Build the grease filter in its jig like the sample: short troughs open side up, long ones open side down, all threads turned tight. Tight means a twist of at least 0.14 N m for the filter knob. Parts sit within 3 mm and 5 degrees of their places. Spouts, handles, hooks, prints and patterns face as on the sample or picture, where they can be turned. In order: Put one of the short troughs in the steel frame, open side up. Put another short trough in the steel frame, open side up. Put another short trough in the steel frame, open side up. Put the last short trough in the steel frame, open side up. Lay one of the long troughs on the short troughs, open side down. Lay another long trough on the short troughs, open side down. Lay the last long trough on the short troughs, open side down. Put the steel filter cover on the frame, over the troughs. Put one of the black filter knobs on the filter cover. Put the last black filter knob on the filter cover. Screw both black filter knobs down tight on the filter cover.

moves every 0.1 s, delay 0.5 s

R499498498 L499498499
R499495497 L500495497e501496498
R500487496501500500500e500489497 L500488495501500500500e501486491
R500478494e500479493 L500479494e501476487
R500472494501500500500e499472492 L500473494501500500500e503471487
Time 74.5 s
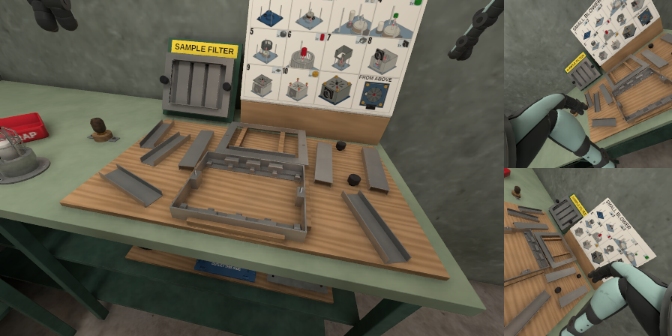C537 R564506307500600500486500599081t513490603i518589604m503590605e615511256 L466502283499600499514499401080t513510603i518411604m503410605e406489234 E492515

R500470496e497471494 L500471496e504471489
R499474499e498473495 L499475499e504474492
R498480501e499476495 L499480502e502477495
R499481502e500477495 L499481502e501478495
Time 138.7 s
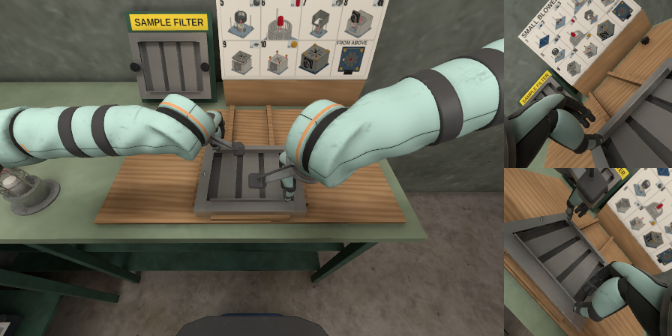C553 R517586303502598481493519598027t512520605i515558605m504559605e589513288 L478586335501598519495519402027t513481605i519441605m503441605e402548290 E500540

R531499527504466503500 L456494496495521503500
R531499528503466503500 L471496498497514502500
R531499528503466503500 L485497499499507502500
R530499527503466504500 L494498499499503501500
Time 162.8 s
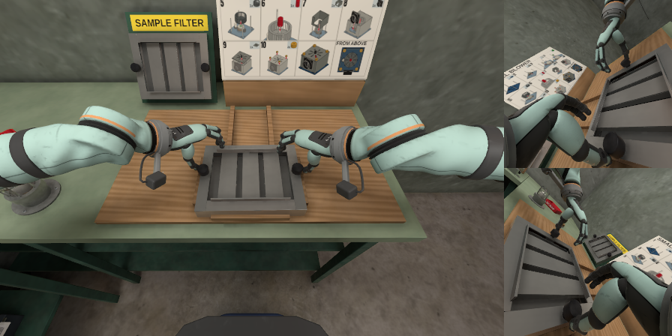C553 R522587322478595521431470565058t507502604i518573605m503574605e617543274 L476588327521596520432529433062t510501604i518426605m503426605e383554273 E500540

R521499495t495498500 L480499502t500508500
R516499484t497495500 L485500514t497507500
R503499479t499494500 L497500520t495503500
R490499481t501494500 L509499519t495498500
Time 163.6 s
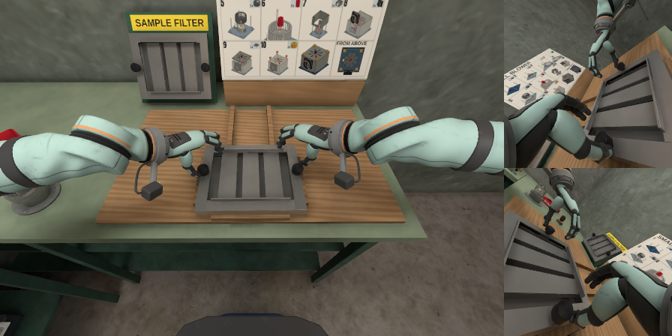C553 R524588326478595521431470565052t510509605i518573605m503574605e618543274 L474588323521596520432529433060t517499604i518426605m503426605e381554270 E500540

R510497517t497505500 L491499478t508503500
R520498508t494503500 L481499487t504507500
R520499495t495499500 L480499502t500508500
R515500484t497496500 L485499514t497506500
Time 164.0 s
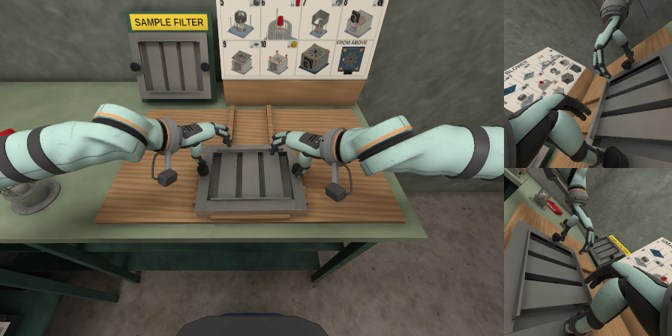C553 R517588322478596520431471566062t514499604i518573605m503574605e614544278 L480588327520596520431528433056t506495604i518426605m503426605e386556276 E500540

R503499480t499495500 L497499520t494503499
R490499481t502495501 L510500519t494498500
R480500491t504497501 L519500509t497495500
R476500503t506501501 L522499496t501495500
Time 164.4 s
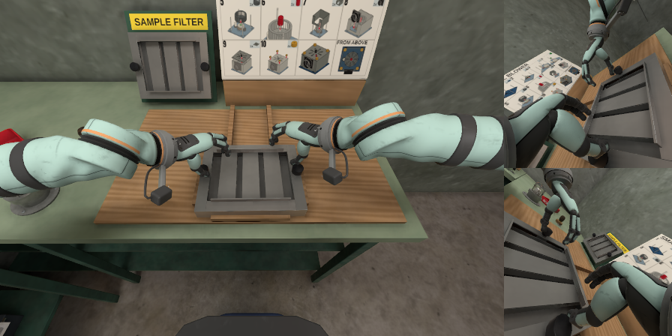C553 R520587329478595520431470566051t514510604i518573605m503574605e614543278 L478588320521596520432529433052t518491605i518426605m503426605e382555271 E500540

R481499517t504506501 L515498484t505495501
R491498525t500508501 L504498475t508498501
R511497521t498506500 L489499474t507503501
R526498511t498503500 L478499480t505507500
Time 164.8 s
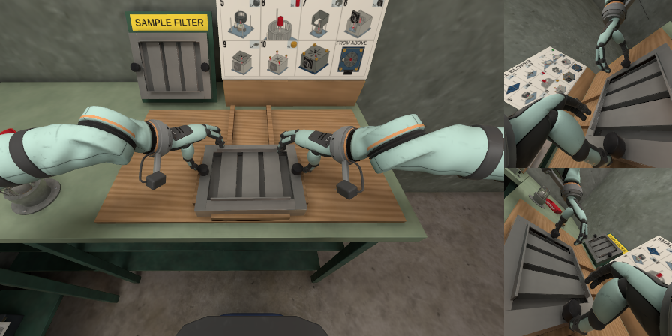C553 R522588322478595521431470565059t508502604i518573605m503574605e618543274 L476588327521596520432529433061t510500604i518426605m503426605e383555273 E500540

R527498492t499500500 L476498500t501506500
R521498479 L480499518t499503500
R511499484 L489500516t498501500
R503500494 L497499506t498500500
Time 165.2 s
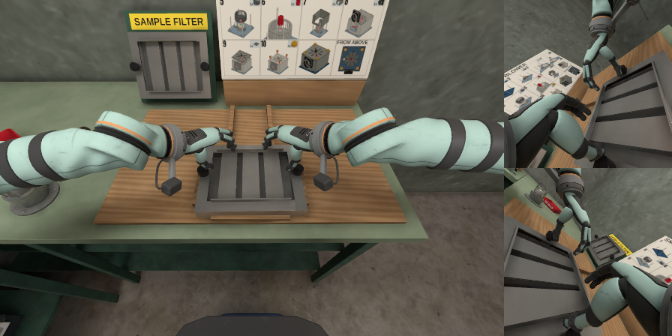C553 R514588327478596520431471566058t515503605i518573605m503574605e611545281 L482588322521596520432529433049t511488604i518426605m503426605e386557275 E500540

hold
Lt499500500
hold
hold
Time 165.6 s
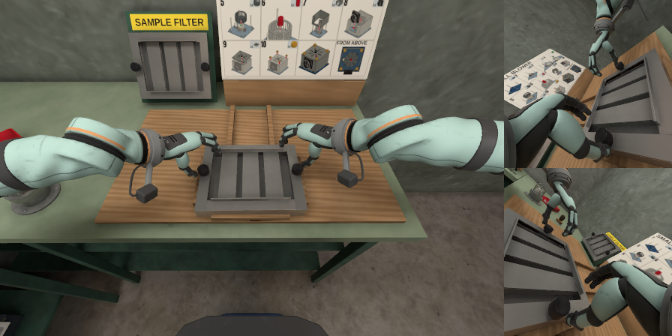C553 R525588326478595521431470565056t513505605i518573605m503574605e619542273 L473588322521596520432529433056t515495605i518426605m503426605e379553268 E500540

R499501498497493496500t499503500i500496500m500495500 L499501496497494503500t500495500i500506500m500505500
R499503497494484491500 L498503494492487507500
R499504495492474487500i500496500m500495500 L498504492488478508500m500505500
R498504493492465485500t500503500i500495500m500495500 L499505490486470508500t500496500i500505500m500505500
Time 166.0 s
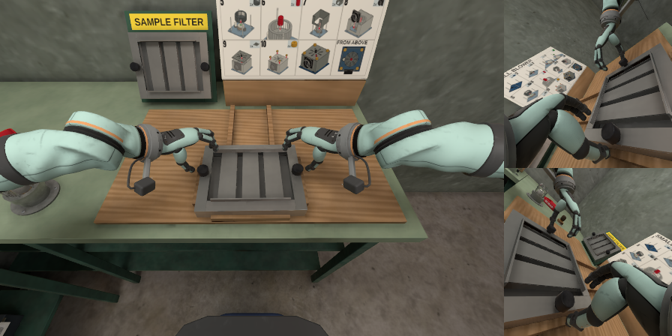C553 R526588325478595520431470566056t513505605i518573605m503574605e619542272 L472588324521596520432529433056t513495605i518426605m503426605e379553268 E500540

R497502492495456487500i500495500m500495500 L502504490487464506500t499496500i500505500m500505500e528487531
R498502491498449491500t500503500i500495500m500495500 L506503491490459504500t499496500i500505500m500505500
R499501491499451495500t500503500i500495500m500495500 L506501494495460502500t500496500i500505500m500505500
R500500493499457498500t500504500i500494500m500495500 L505500497498464501500t500496500i500505500m500505500
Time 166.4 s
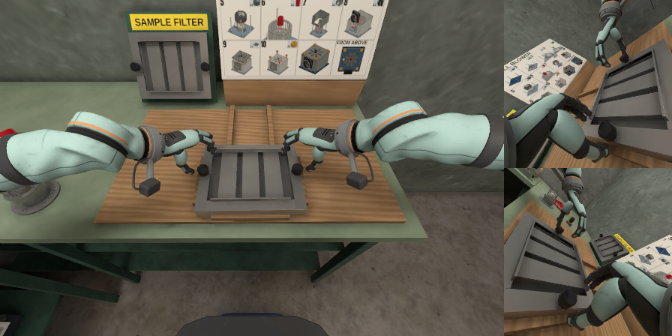C553 R526589324483598514422478558051t513507605i518570606m503570605e617538274 L471589323514598516438521425049t513492605i518430605m503430605e381552270 E500540

R499499496500468500500t500504500i500494500m500495500 L502499498499473500500t500496500i500505500m500505500
R499499498500480500500t500504500i500494500m500495500 L500499498500484500500t500496500i500505500m500505500
R499499498500490500500t500505500i500494500m500495500 L500499498500492500500t500495500i500505500m500505500
Rt500506500i500499500m500495500 Lt500495500i500505500m500505500
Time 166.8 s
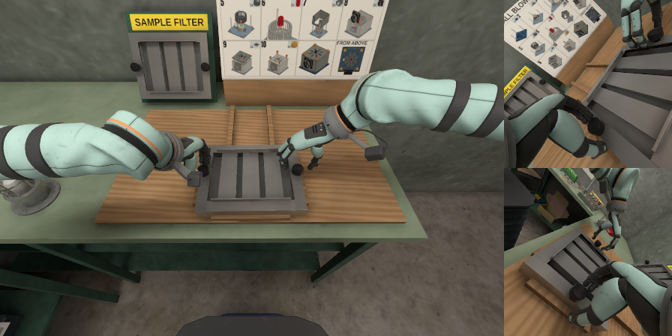C553 R526591321499600501400499499043t513509605i518565606m503565605e609539282 L471592318501600501485501401039t513488605i518436605m503435605e392547283 E500540

Rt500506500m500495500 Lt500495500i499500500m500505500
R501500499t500506500m500495500 Lt500495500m500505500
Rt500507500m500495500 Lt500495500i500499500m500501500
Rt500506500m500499500 Lt500499500i500501500m500502499
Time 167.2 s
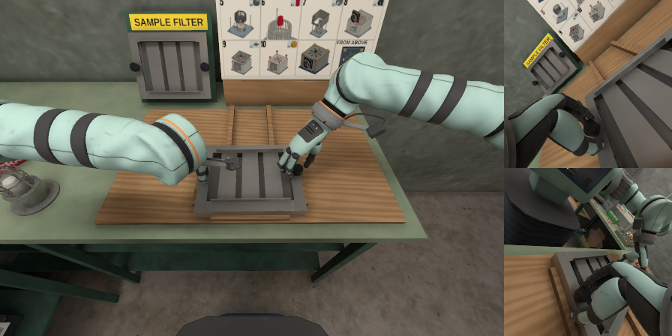C553 R525592319500600500413500451033t513514605i518559606m503559605e601544288 L472592317500600500526500403029t513484605i518442605m503441605e403540290 E500540

Rt500506499 Lt501492498i500507499m500504498
Rt501508497i500494498m500496498 L500500499t501483494i499513496m501508497
Rt501516495i499488497m500492497 Lt502475490i499518494m501511496
Rt502518494i499486496m501491497 Lt503477491i499516494m501510496
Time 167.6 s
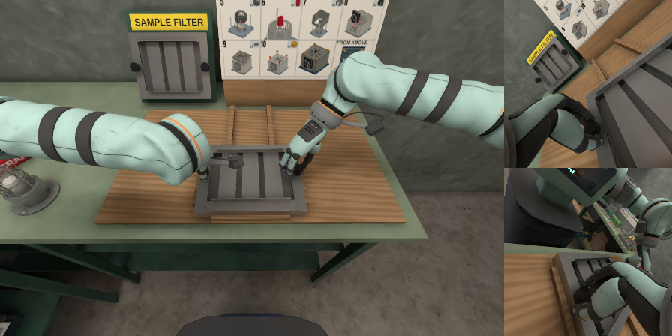C553 R525592319499600500414499448023t513520605i518558606m503553606e601544289 L472592318500600500528500404021t513478605i518443606m503446606e404540290 E500540

R500498498500501500500m501492497 L501498498500501500500t503478492i500515495
R500498498500504500500 L501498499500504501500t503484495i500511496m500507497
R501498498500511500500t501518494m500494497 L500498499501511500500
R501498498501519500500i500489497e512493491 L500498498501519500500t503483494i499511496
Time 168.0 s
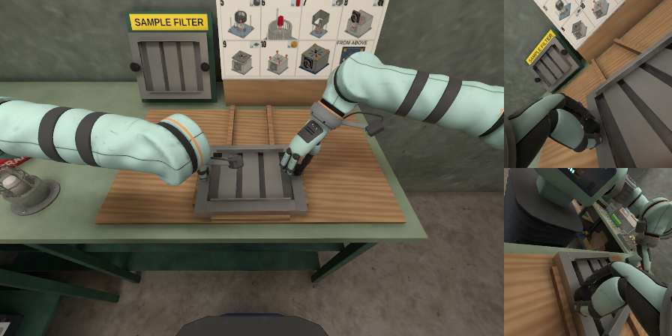C553 R526592319499600500414499449019t513524605i518558606m503553606e601544289 L472593318500600500528500404018t513476604i518444605m503446605e404540290 E500540

R501498498501526499500t502520493i500488496m500493497 L500498498500525500500t502484495i499511497m500506498
R501498497500530500500t502519493 L500498499500530500500t500483494i499512496
R501498497500532501500t503520493i499487496 L500498499501532500500t499484495
R500498497500532500500t504523492i499486496m501492497 L501498498501532500500
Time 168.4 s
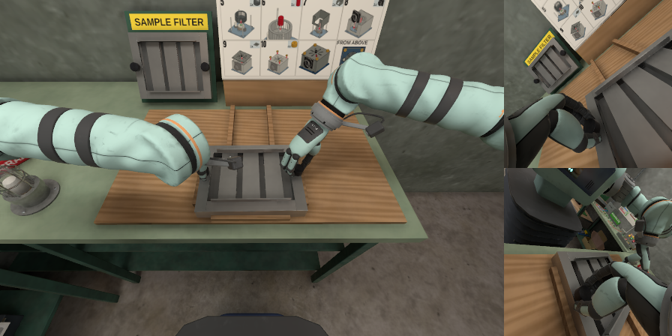C553 R526592319499600500413499451016t513524605i517556605m504550605e602544288 L472593317500600500525500403017t512476604i518445605m504447605e404540290 E500540

R500498498500532500500t505525490i499485495m501491496 L500498499501532501500
R499498498500532500500t506525490 L500498499501532500500t498482494i500514496
R499498498500529500500t507526490 L501498498501530500500t498480492i500516495m501506497
R499498498500525500500 L500498498500526500500t498477491i500517494m501507497
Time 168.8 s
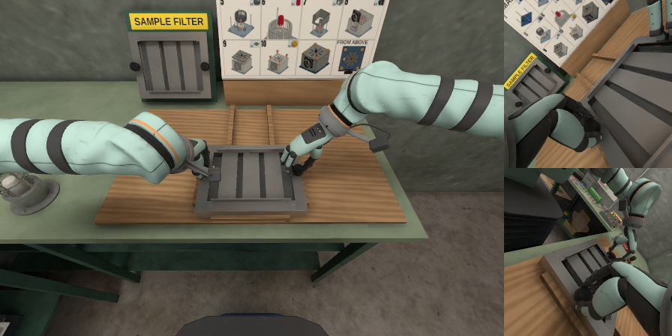C553 R526592319500600500401500487016t511525604i518555605m503550605e608540283 L472592317500600499488499401016t515475604i517444605m503448605e395547284 E500540

R499498498500518500500 L501498498500518500500
R499498498500510500500t510526490 L501498498500510500500t497478491
Lt496478491m501506498
Rt512526490i498488496
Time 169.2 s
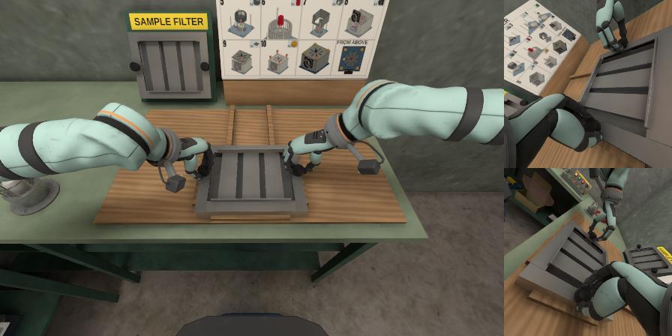C553 R526592318500600500407500536015t509525604i519554605m504551605e612534278 L472593318500600500443500418016t516475604i517444605m503449605e387551277 E500540

hold
Rt513527489 Lt494478491
R499498498500501500500 L501498497500501500500
R499498498500502500500 L501498497500507500500
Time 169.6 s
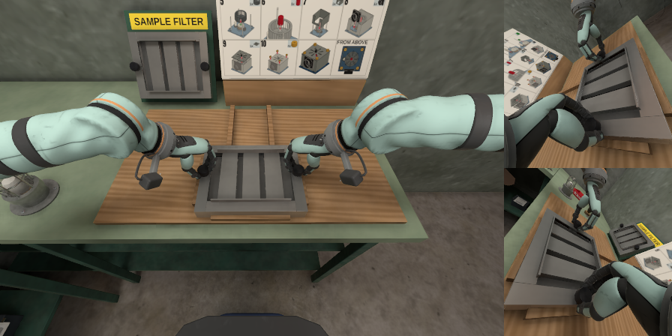C553 R526592318499600500420500560015t507524604i519553605m504551605e612531278 L472593318500600500423500436015t517475604i517444605m503450605e385551275 E500540

R499498498500503499500 L501498497500513501500
R499498498500508499500 L501498497500514501500t493477491
R499498498500515499500 L501498497500512500500
R498498498500522500500 L501498497500508500500
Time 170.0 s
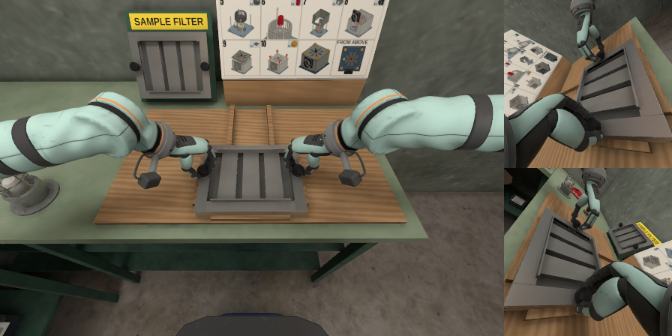C553 R526592318499600500420500560015t509524604i518554605m504551605e612531278 L472593318500600500422500437015t517475604i517444605m503450605e385551275 E500540

R498498498500527500500
R498498498500529499500t512527489m500491496e485493513 Lt492477491
R498498498500529499500
R498498498501526499500
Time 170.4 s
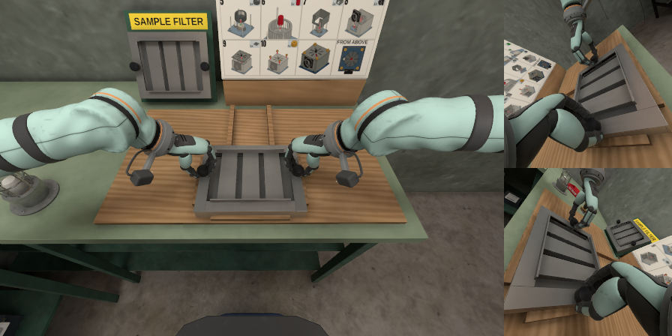C553 R526592318500600500424500566015t510525604i518554605m504551605e612531278 L472592318500600500414500449015t516475604i516444605m503450605e385552274 E500540

R498498499501521499500t515527489i499487495
R498498499500514499500
R498498499500508499500
Rt517526488i499486495m500494497
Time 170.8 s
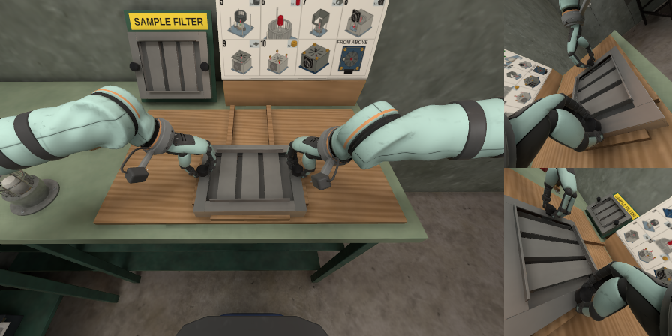C553 R526592318499600500454500589015t509525604i518554605m504551605e608529281 L472593318500600500411500454016t516476604i516444605m503450605e385552274 E500540

hold
Lt493476490m501504498
R495497499m500497499
Rt513522492i500488496
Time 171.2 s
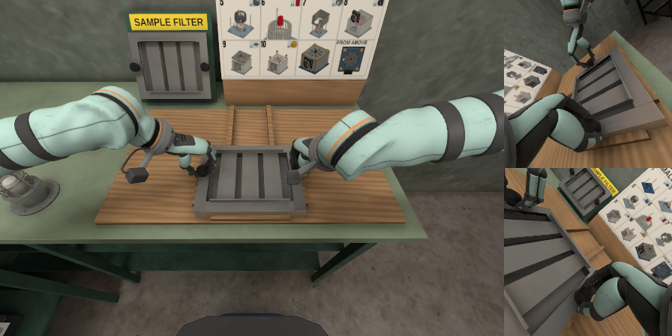C553 R526592318500600500483500599013t507525604i517554605m503549604e601527286 L472593318500600500411500454016t514476604i516445605m503450605e385552274 E500540

Rt507509498i500495499m500499500
R495496499t500499500i500501500m500500499
Rm500501500
Rt502499500i500502500m500502500
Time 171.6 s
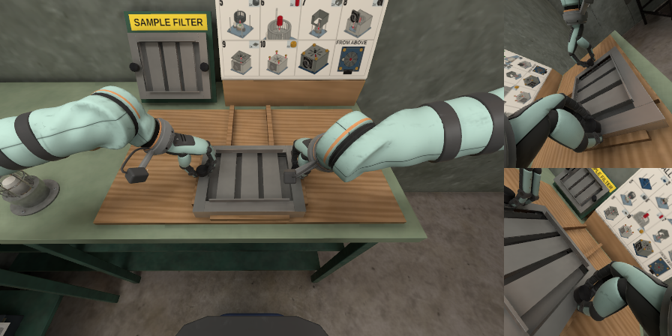C553 R526592318500600500486499599011t508527603i516554605m503547604e600527286 L471593318500600500411500454016t513476605i516445605m503450605e384552275 E500540

Rt503499500i500502500m500502500
R498497499500500500500t503497500i500504500m500505500
R499498499500498500500t505491500i500510500m500514500
R499498499500496499500t507490500i501509500m501516499
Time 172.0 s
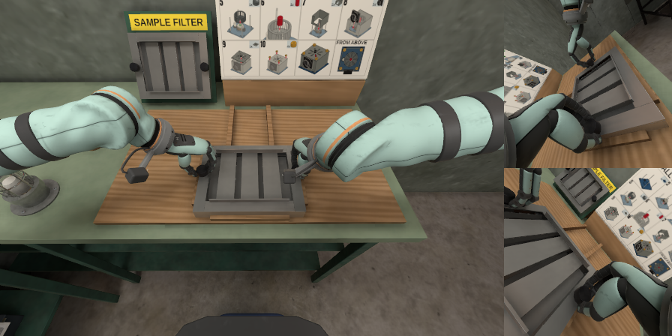C553 R526592318500600500486500599014t506525604i516555605m503548604e600527286 L472593318500600500411500454016t512477604i517445605m504450605e384552275 E500540

R500498498500488499500t507491500i501505500m502512500 Lt506483494i500517494m500505498
R501498498500479500500t503497500i501500500m501504500 Lt513483494i500518494m500508497
R502498497500471500500t500501500m501499501
R501498497500465500500m500498501 Lm500507497
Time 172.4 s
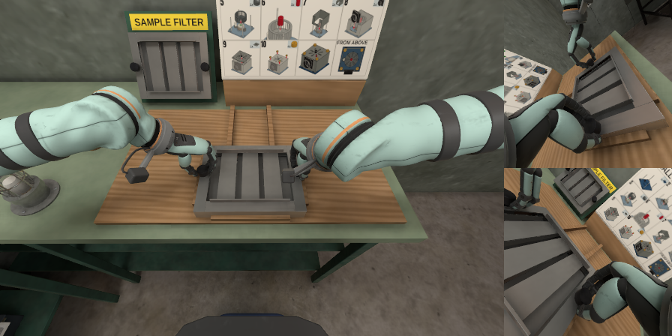C553 R525592318499600500487500599021t507521604i516558605m502552605e600526286 L472593318500600500411501454016t510476604i517445605m504449605e385552275 E500540

R501499498500463500500 Li499516494
R500499499500463500500 Lt509490496i499515494m500506498
R500499499500464500500
R500498499501466500500 Lt509489496i500515494
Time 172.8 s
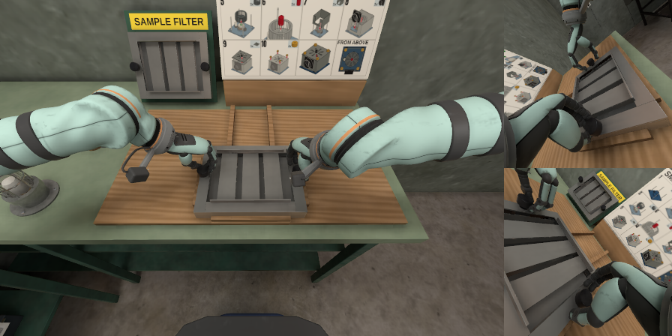C553 R525592318500600500468500595042t514512604i517566605m503566604e605528283 L472593318501600500411501455002t501464599i517446605m504452604e385552274 E500540

R500498498501473500500 Lm500508496
R499498498500482500500 Li499516494
R499498498500490500500 Lt508489496m501509496
hold
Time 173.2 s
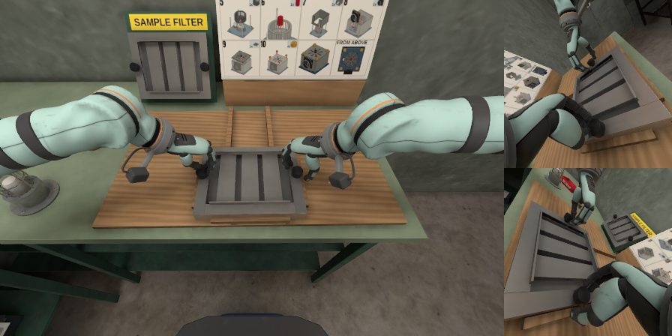C553 R525592318501600499423501564038t513514604i517565605m504565605e611531279 L472592318501600501411501455000t506460599i517451604m504454604e385552275 E500540

Li498514494m501510496
Lt507489495m500511495
hold
hold
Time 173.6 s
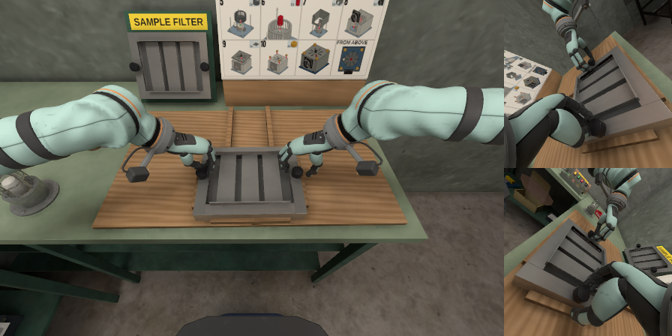C553 R525592318500600500404500529038t513514604i517565605m504564605e611534279 L472592318501600500411501455000t506458599i519452604m503453605e385552274 E500540

Lm500511495
R500498498 Lt505507505i504495502m499505499
Rt500504501i500496500m500495500 Lt505506505
R499499498i500495500 Li503497501m499504498
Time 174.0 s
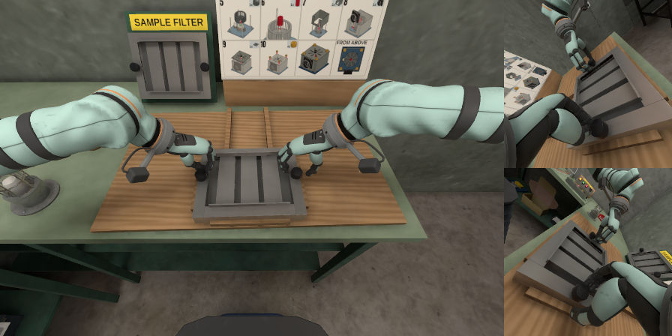C553 R525592318500600500403500526038t513514604i517565605m504564605e611534279 L472592318501600500411501455000t508457599i515456604m504453606e385552275 E500540

Rt500504500m500495500 Lt506497499i500507498m500507496
Rt500505500i500495500m500495500 Lt507487494i499514495m501511495
Rt500505500i500495500m500495500 Lt507482490i499517492m501513493
Ri500495500m500495500 Li499516493
Rt500505500i500495500m500495500
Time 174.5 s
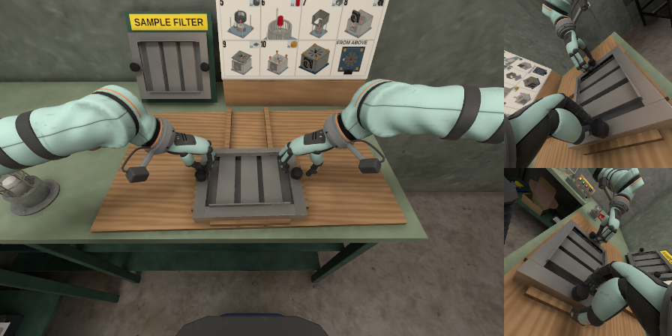C553 R526592318500600500403500526037t513514604i517564605m504564605e611534279 L472592318501600500411501455000t508459602i517453605m503453607e385552275 E500540

Rt500505500i501500500m500495500
Rt500505500i500501500m500494500
Rt499500500m500494500 Lm502512494
Rt500499500m500494500 Lt504488493
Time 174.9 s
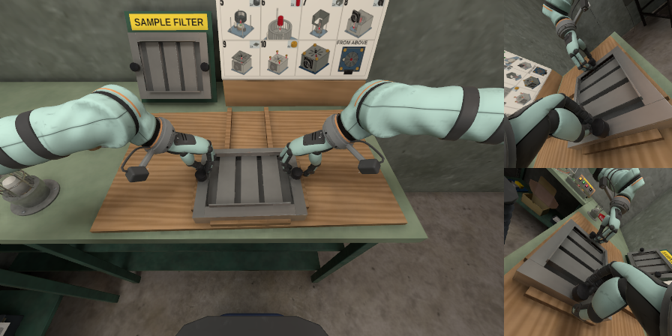C553 R525592318500600500403500526025t513520605i517558605m504557605e611534279 L472592318501600500411501455000t509457601i517455605m503454607e385552275 E500540

Rm500494500
Rt500504499i500497499m500498499
Rt501512497i500492498m500498498
Rt501515496i500490498m500498498 Lm501503499
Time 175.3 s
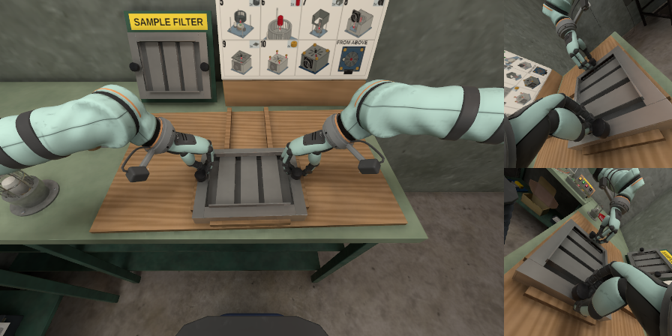C553 R525592318500600500403500526017t513524605i518558606m504551606e611534279 L472592318501600500411501455000t511454600i519456605m502456605e385552275 E500540

R498498497i500491498
Rt502515495i500489497m500498499
Rt503517494i500487496m500498499
Rt504520492i500486495m500497498 Lm501503498
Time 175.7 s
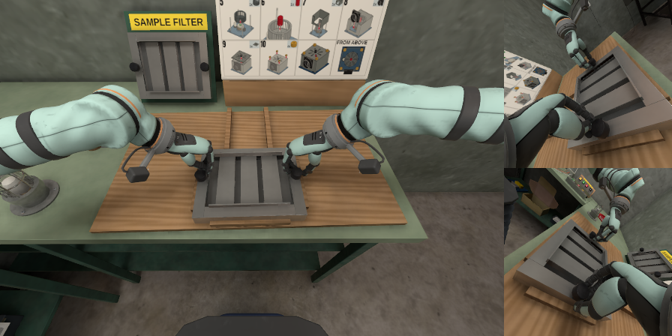C553 R525592318500600500403500526014t513524605i517557605m504544605e611534279 L472592318501600500411501455000t512451599i519456605m503463602e385552275 E500540

Rt506520492i499484494m500497498
Rt506517493i499486495 Lt503491495
R498496496t502507498i500494499m500500501 L498498496t501496497i498511495m500499500
Rt500499500i501501500m500502501 Lt500510502i499502499m499490502
R498493496t500498500i501502500m500503501e496494502 L498495496t498522504i499492501m499483503
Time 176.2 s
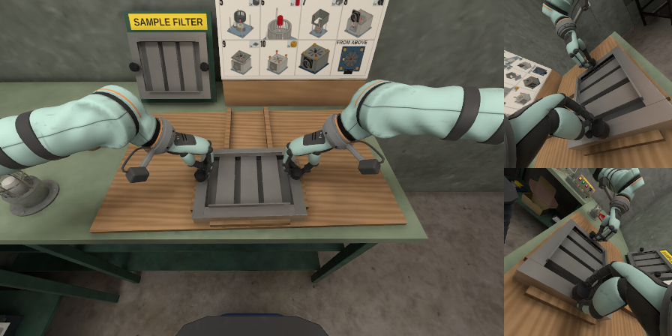C553 R525592318500600500403500526007t510529604i518556605m504542603e611534279 L472592318501600500411501455000t512451599i519456605m503463603e385552274 E500540

R498489497t500498500i500502500m500503500e496494502 L498491496t498524505i498490502
R499486498 L499487496m499487503
R500486498 L499487497t500520505m500494502
R499489499t501501500i500499500 L499490498t503515503i499498500
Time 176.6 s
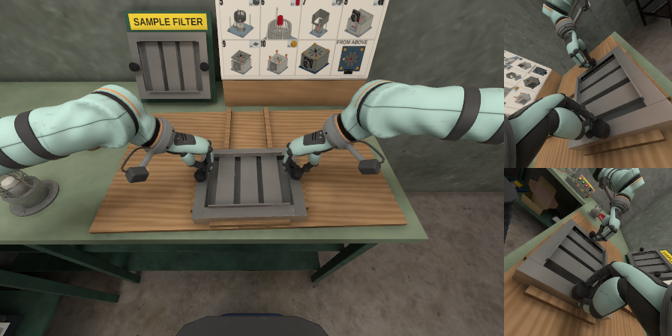C553 R525592318500600500403500526005t510530603i517555605m503540603e611534279 L472592318501600500411501455000t513451599i521456605m504464601e385552274 E500540

R499494499t502500500i500497500m500507501 L500494499t502506501
R500497500t502499501i500496500m500509502 L500497500t501499500i499500499
Rt502498501m500508502 L500498499
Rt502498501m500505502 Lt500497501
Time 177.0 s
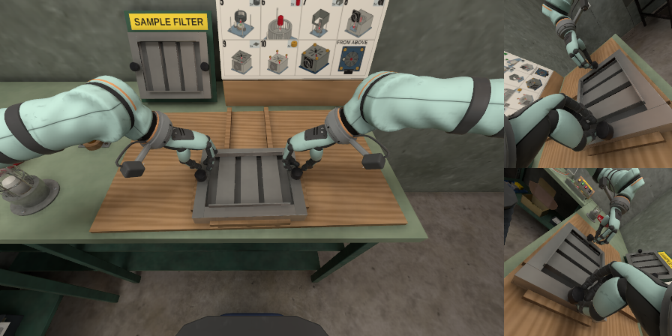C553 R525588318500600500403500526011t509527603i518558605m503543603e611532279 L472588318501600500411501455010t510470602i519447607m503448605e385550275 E500540

Lt500498501
hold
Rm500501500
hold
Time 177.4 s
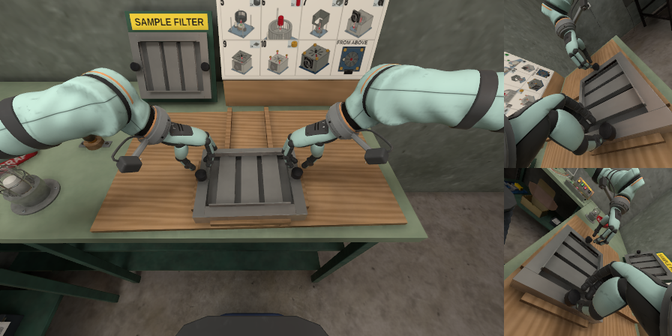C553 R525586318500600500403500526013t511527604i517555605m503550604e611531279 L472586318500600500411500455019t512478604i518446606m503446605e385549275 E500540

R501499500
hold
hold
R500498498t500499500i500501500m500501500
R500497498t500493500i500507500m500507500
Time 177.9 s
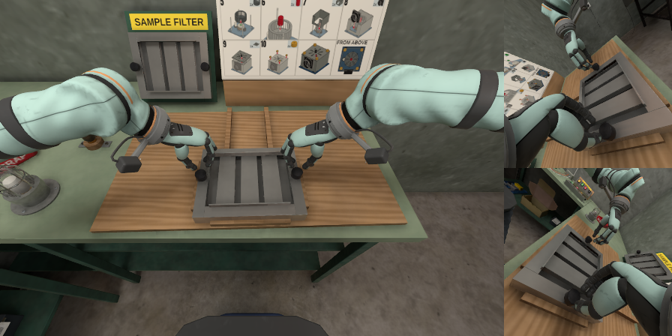C553 R525586318500600500403500526016t512525605i517554605m503553605e611531279 L472586318500600500411500455016t513475605i518446606m503446605e385549275 E500540

Rt500489500i500511500m500511500
hold
hold
R500499498500499500500
R499500496500498500500
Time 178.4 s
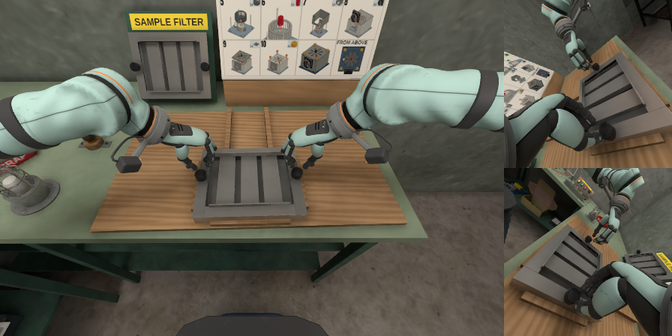C553 R525586318500600500403500526016t512525605i517554605m503554605e611531279 L472586318500600500411500455016t513475605i518446606m503446605e385549275 E500540

R499501493500497500500
R499504494
R500507497
R500509499
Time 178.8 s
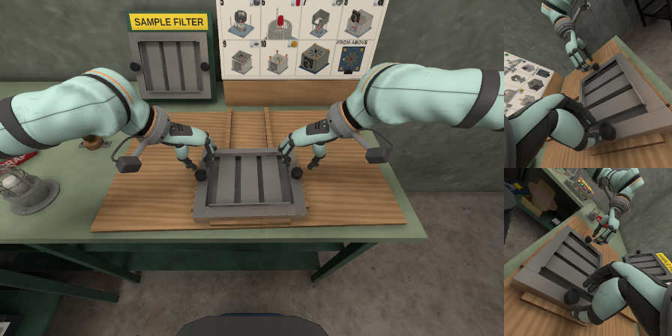C553 R525586318500600500403500526037t512515605i517564605m503564605e611531279 L472586318500600500411500455016t513475605i518446606m503446605e385549275 E500540

R500510499
R500507499
R500503499
hold
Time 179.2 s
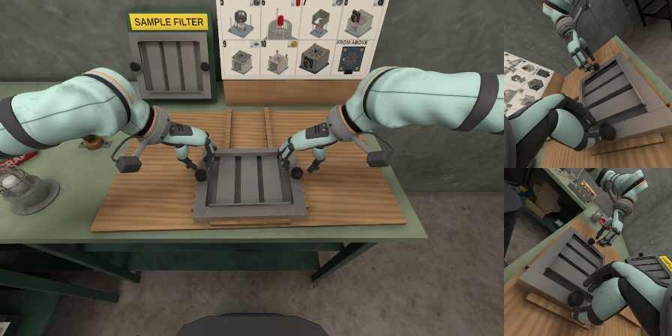C553 R525587316500600500403500522038t512514605i517565605m503565605e611531279 L472586318500600500411500455016t513475605i518446606m503446605e385549275 E500540

hold
hold
R500499499t500506500i500495500m500495500
R500500499
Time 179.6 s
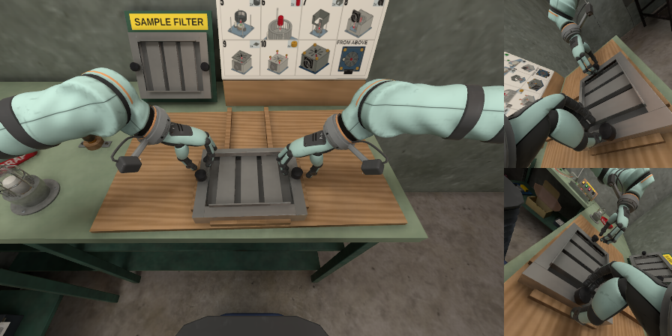C553 R525591316500600500403500522038t512514605i517565605m503565605e611534279 L472586318500600500411500455016t513475605i518446606m503446605e385549275 E500540

Ri500495500m500495500
Rt500505500i500495500m500495500
Rt500504500i500495500m500495500
Rt500504500i500495500m500495500
Rt500504500i500497500m500495500
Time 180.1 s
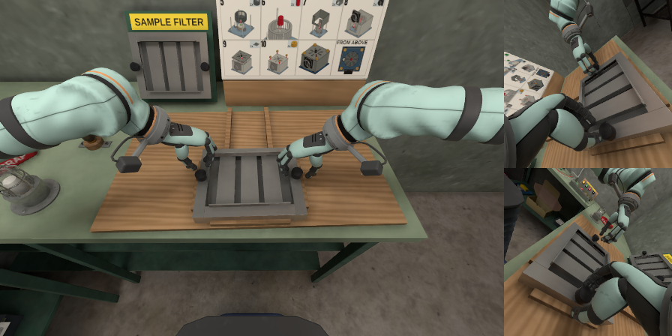C553 R525592316500600500403500522034t512516605i517563605m503563605e611534279 L472586318500600500411500455016t513475605i518446606m503446605e385549275 E500540

Rt500499500i501500500m500495500
Rt500499500m500494500
Rt501506499i500495499m500498499
Rt502517495i499488497m500495497
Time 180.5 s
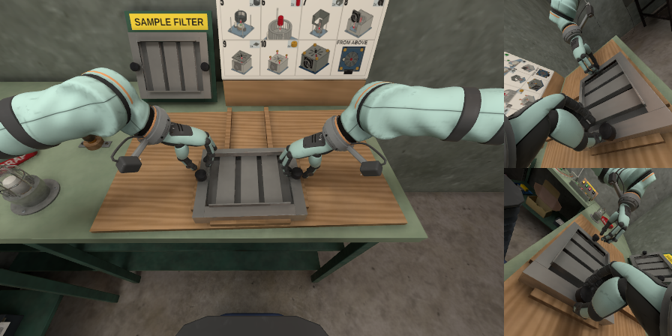C553 R525592316500600500403500522022t512522605i517557605m503556605e611534279 L472586318500600500411500455016t513475605i518446606m503446605e385549275 E500540

Rt502523492i499484495m500493496
Rt502521493i499486496
R500498498500501501500i499486495m501493497
R499498498500504500500t503521493i499485495
R500498498500510500500
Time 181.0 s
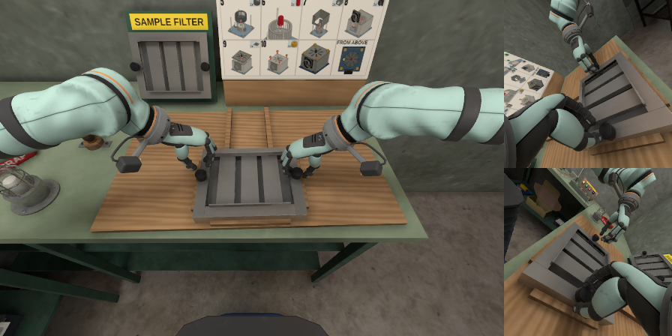C553 R525592316500600500403500522020t512522605i518556606m503552606e611534279 L472586318500600500411500455016t513475605i518446606m503446605e385549275 E500540

R500498498500515500500t504523491i499484494m500492497
R499499497500521500500t505526489i499483493m500491496
R499499497500524500500t507528489i498482493m500490496
R500498498500522500500
